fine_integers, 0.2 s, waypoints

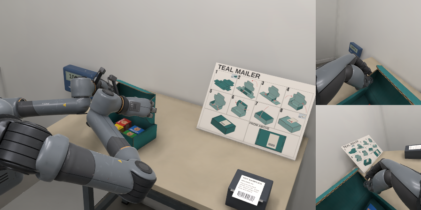R 672 -120 165, 76 32 -57, 39 -92 1, 0, tips 19 43 123, 25 61 126, 6 57 123, -13 53 121. L 696 67 165, 74 -34 -58, -42 -91 0, 0, tips 18 -41 123, 24 -58 126, 6 -55 124, -13 -49 120. Base. Camera -268 -788 801, 74 48 -48, 57 -82 5
67193,-11989,16538,-25822,-5357,-13601,0,1915,4306,12260,2478,6149,12571,560,5745,12304,-1308,5265,12060,69650,6701,16492,25654,-5675,13300,0,1784,-4108,12272,2442,-5772,12580,560,-5478,12406,-1274,-4887,12050,0,0,0

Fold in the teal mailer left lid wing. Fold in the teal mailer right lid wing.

67129,-11082,16316,-25279,-6333,-13170,0,1915,6706,11060,2257,3813,11630,560,5445,12204,-1300,5274,12059,69583,5874,16366,25842,-5325,13264,0,2064,-6768,10897,2220,-3602,11660,560,-4645,12029,-1273,-4767,12003,-1,0,2
